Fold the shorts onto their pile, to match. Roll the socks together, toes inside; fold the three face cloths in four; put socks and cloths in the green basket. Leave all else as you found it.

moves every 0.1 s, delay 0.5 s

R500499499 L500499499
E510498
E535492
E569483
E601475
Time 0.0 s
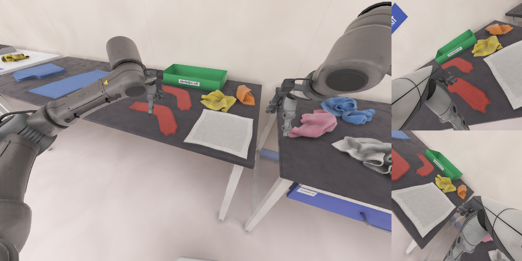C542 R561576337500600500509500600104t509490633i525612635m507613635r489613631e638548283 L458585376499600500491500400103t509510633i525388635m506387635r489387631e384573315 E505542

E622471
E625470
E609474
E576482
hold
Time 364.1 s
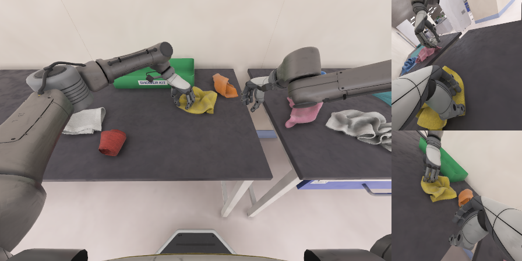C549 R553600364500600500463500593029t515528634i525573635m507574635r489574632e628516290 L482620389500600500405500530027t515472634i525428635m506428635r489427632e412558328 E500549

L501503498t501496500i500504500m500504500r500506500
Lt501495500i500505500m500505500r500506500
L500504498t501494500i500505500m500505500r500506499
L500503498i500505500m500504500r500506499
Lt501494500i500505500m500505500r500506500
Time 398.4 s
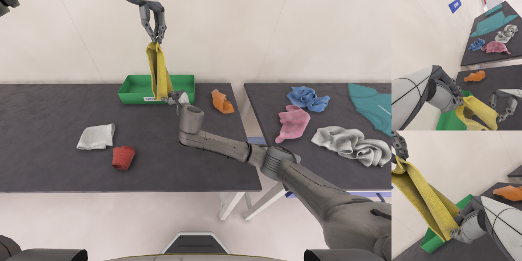C549 R464606385416531545547500588001t516539635i525556636m506555636r489556632e570617307 L462551398500600500421500438000t517458634i525444636m509443636r489449631e393517312 E500549

Rt506544475i491476487m500486492 Lt506458476
Rt506544475 Lt506458476
Rt506544475 Lt506458476
Rt506544475 Lt506458476
R505498499500499499500t506544475i491474486m498486492 Lt506458476
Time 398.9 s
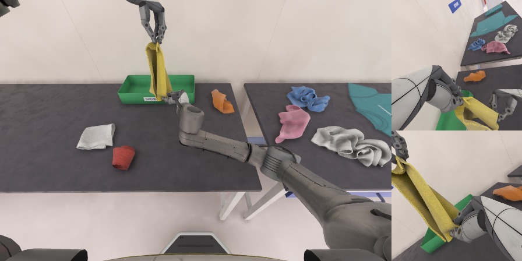C549 R464606385416531545547500588000t517541635i527553635m505554636r489551632e570617307 L462551398500600500421500438000t517458634i525444636m509443636r489449631e393517312 E500549

R516495500498497496500t506544475 Lt506458476
R528491502496495492500t506544475e532477512 Lt506458476
R538487503495493488500t506544475e543463516 L502499498500501500500t506458476
R542485503494492485500t506544475e547454517 Lt506458476
R541483504493492484500t506544475e544448516 L501499498500501500500t506458476
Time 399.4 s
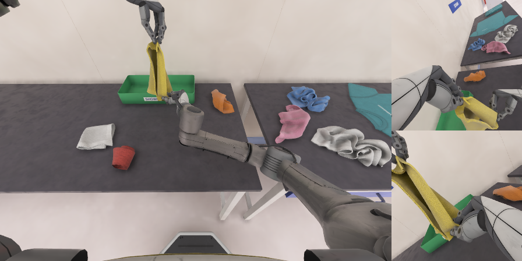C549 R464606385416531545547500588000t517543635i527554636m507554636r489551632e570617307 L462551398500600500421500438000t517458634i525444636m509443636r489449631e393517312 E500549

R537481504493492484500t506544475e538443515 L500499498t506458476
R534478505494493483500t506544475 L500499499500501500500t506458476
R532477506495493482500t506544475 Lt506458476
R530475507495493482500t506544475 Lt506458476
R529474507495493482500t506544475 L500499498501501500500t506458476
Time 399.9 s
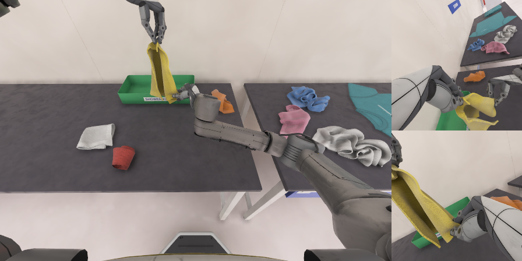C549 R476603386418544536540499592000t517543635i527554636m506554636r489551632e587604312 L462551398500600500421500439000t517458634i525444636m509443636r489449631e393517312 E500549

R526472507495494482500t506544475 Lt506458476
R523470507496494482500t506544475 Lt506458476
R519468507496494482500t506544475e496449506 Lt506458476
R517467506497493482500t506544475 L500498499500501500500t506458476
R515464506498494482500t506544475 Lt506458476
